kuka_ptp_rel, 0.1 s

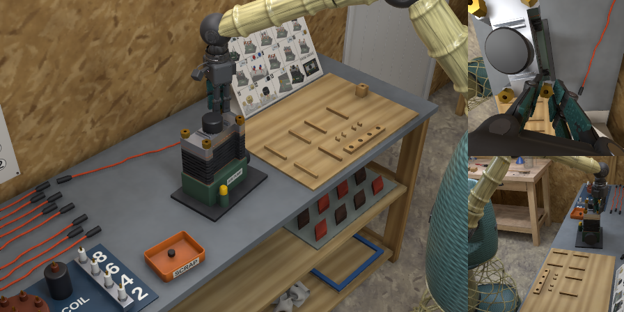R joints 145 -9 10 80 2 -64 139, 832 -37 242, 0 0 -100, 80 -60 0, 22. Torso joints 503. Camera 92 1217 1197, 38 -69 -62, -88 -48 -1

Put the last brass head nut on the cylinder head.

GRIP(33.8)
